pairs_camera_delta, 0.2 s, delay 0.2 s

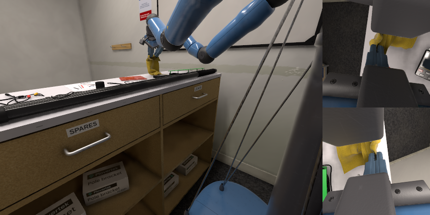R -35 -379 1049, -57 72 40, -64 -69 34, 3. L -73 -364 1008, -12 54 84, 63 69 -35, 3. Camera 1041, -2 -94 -34

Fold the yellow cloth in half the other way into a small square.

R: position x=-30 y=+44 z=+47 rotation rx=-0.6 ry=+0.2 rz=+0.4 grip=-3 | L: position x=-31 y=+44 z=+46 rotation rx=+1.9 ry=-0.6 rz=-1.6 grip=-3
